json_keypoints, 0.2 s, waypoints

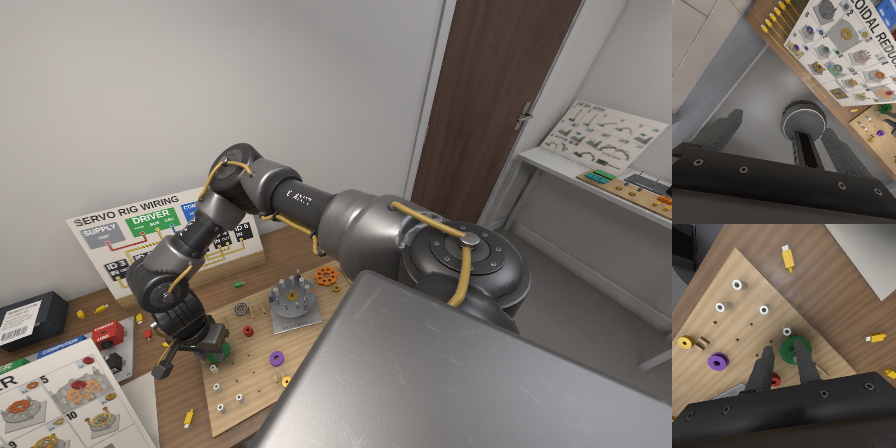R 486 -156 85, -1 0 -100, 90 44 -1, 29. L 522 360 444, 0 0 -100, 0 -100 0, 110. Base. Head -60 42. Camera 93 -72 755, 37 -64 -67, -87 -50 0
{"right": {"points": [487.2, -155.8, 205.0, 464.6, -166.7, 85.2, 508.2, -145.2, 84.9]}, "left": {"points": [521.9, 360.0, 564.4, 521.8, 295.0, 444.5, 521.8, 425.0, 444.4]}, "base": [0.0, 0.0, 0.000], "head": [-1.047, 0.732]}

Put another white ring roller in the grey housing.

{"right": {"points": [487.4, -141.8, 198.9, 467.5, -152.4, 78.8, 507.6, -130.5, 78.9]}, "left": {"points": [521.4, 359.6, 564.9, 521.4, 294.5, 444.9, 521.4, 424.5, 444.8]}}
